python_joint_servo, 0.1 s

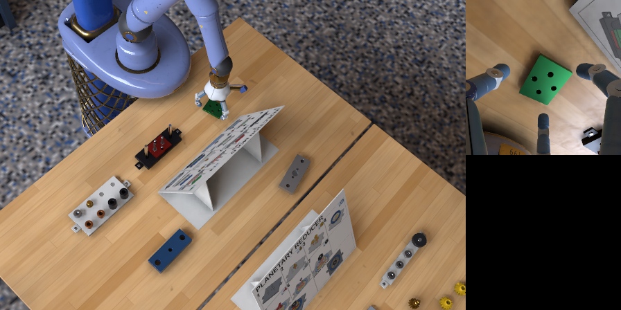R joints -26 24 -11 136 13 22 81, 365 89 33, 0 0 -100, 22 -98 0, 97, tips 0 -56 147, 49 28 147, -49 28 147. Torso joints 579. Base. Camera 967 -740 1734, -22 38 -90, 73 67 11
arm.servo_j([-0.456, 0.416, -0.194, 2.365, 0.227, 0.376, 1.418])
arm.gripper.move(0.097)
arm.move_thumb(0.000, -0.056, 0.147)
arm.move_index(0.049, 0.028, 0.147)
arm.move_middle(-0.049, 0.028, 0.147)
torso.move(0.579)
base.move(0.000, 0.000, 0.000)

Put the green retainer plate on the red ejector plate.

arm.servo_j([-0.435, 0.462, -0.172, 2.365, 0.247, 0.330, 1.396])
arm.move_thumb(0.000, -0.056, 0.146)
